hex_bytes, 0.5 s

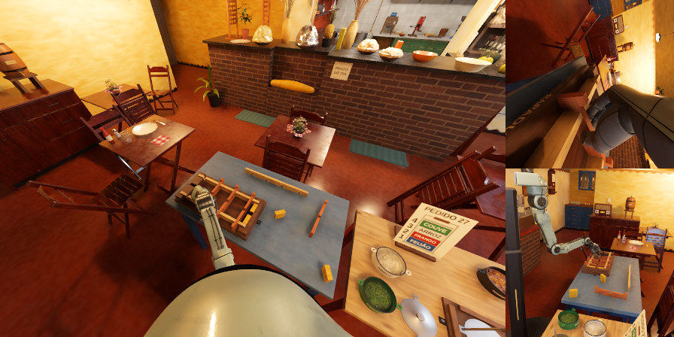R -261 824 563, 27 80 53, -89 -1 46, 11, tips 19 39 149, 31 70 150, 8 69 150, -14 51 67. Base. Head -7 46. Camera 887, 0 72 69, 100 0 0

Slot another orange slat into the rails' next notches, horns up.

803805808800800800DCB8077C27F98038598017F58637F97FF7FE813800800800800800
